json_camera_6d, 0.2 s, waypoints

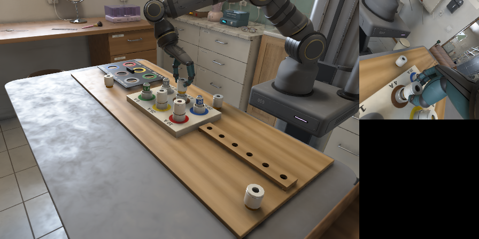R 9 -121 793, -4 86 52, 75 37 -55, 26, tips 12 19 104, 20 59 105, 5 58 105. Base. Camera 408, 4 -86 -52
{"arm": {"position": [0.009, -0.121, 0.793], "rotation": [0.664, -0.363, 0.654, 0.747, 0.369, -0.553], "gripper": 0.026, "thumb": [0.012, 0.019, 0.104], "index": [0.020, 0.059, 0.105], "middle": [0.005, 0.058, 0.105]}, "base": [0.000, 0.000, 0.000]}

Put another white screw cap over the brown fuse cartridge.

{"arm": {"position": [0.009, -0.114, 0.796], "rotation": [0.664, -0.363, 0.654, 0.747, 0.369, -0.553], "gripper": 0.012, "thumb": [0.014, 0.038, 0.099], "index": [0.019, 0.049, 0.103], "middle": [0.005, 0.049, 0.102]}, "base": [0.000, 0.000, 0.000]}
